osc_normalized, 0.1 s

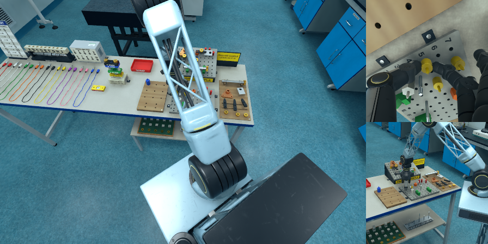R 661 -220 45, 2 -8 -100, 35 -93 8, 16, tips 0 -21 174, 30 94 176, 0 18 177, -30 95 176. Camera -2 164 876, 44 -29 -85, -55 -83 0

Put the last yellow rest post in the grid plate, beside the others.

[0.002, 0.000, -0.011, 0.000, 0.000, 0.000, 0.99, 0.000, 0.000, 0.000, 0.000, 0.000, 0.000, 0.000, 0.000, 0.000, 0.000, 0.000, 0.000]
